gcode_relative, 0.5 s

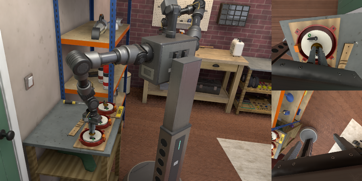R 411 -343 452, 0 0 -100, 0 -100 0, 110. L 126 535 78, 0 0 -100, 90 44 0, 9. Base. Camera -910 1109 949, 67 -60 -44, -63 -77 7

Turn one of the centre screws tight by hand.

T2 G91 G1 X0.0 Y0.0 Z0.0 A0.0 B-0.1 C-15.2 S6.6
